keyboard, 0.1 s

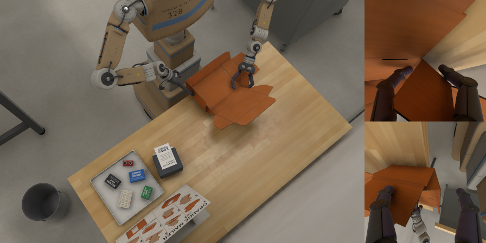R 56 1522 770, 61 79 5, -44 29 85, 126, tips 0 -74 146, 0 74 147. L 358 1593 786, -24 62 -75, 91 -13 -40, 53, tips 0 36 147, 0 -34 147. Base. Camera 1613, 2 94 35, 100 -3 0

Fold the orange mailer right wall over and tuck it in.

R> a11 f3 s5 i3 q1 l2 L> d1 s1 z6 index 0 -2 0
